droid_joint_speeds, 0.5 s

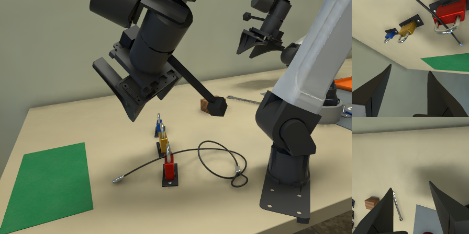R joints 32 -52 141 67 96 -118, 238 -256 122, 41 12 -91, -45 -84 -31, 75. L joints -30 -25 132 44 50 -29, 308 335 120, 65 -37 -67, 27 93 -25, 75. Camera 67 728 280, 40 -84 -38, -91 -41 -6

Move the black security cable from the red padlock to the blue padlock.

[0.00, 0.00, 0.00, 0.00, 0.00, 0.00, 0.00, 0.11, -0.02, 0.00, 0.12, 0.15, -0.20, 0.12]
